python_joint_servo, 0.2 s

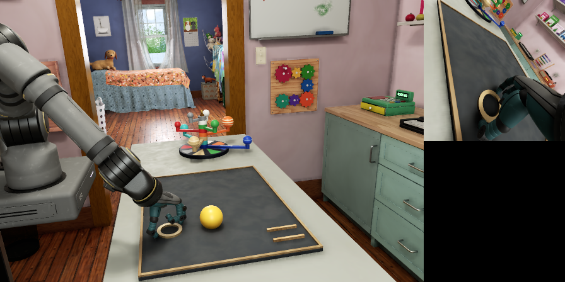R joints 79 42 38 111 23 33 -104, 398 -207 13, -1 0 -100, 82 57 -1, 40, tips 13 3 98, 13 74 97, 5 37 62. Torso joints 558. Base. Camera 406 -877 421, 14 95 -29, 99 -16 -5
arm.servo_j([1.387, 0.733, 0.658, 1.931, 0.403, 0.571, -1.821])
arm.gripper.move(0.040)
arm.move_thumb(0.013, 0.003, 0.098)
arm.move_index(0.013, 0.074, 0.097)
arm.move_middle(0.005, 0.037, 0.062)
torso.move(0.558)
base.move(0.000, 0.000, 0.000)

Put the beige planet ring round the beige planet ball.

arm.servo_j([1.390, 0.752, 0.659, 1.927, 0.404, 0.565, -1.833])
arm.gripper.move(0.039)
arm.move_thumb(0.013, 0.005, 0.096)
arm.move_index(0.013, 0.074, 0.098)
